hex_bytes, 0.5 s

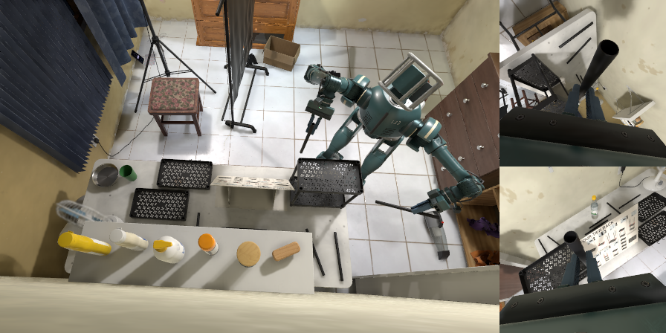R 281 1049 612, -31 70 -64, -90 0 44, 13. L 735 1176 299, -70 67 -26, -37 -64 -67, 13. Base. Camera 1582, 2 92 39, 100 -2 0

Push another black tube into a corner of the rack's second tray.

800800800800800800FEF800800800800800800FFF8B4469A04
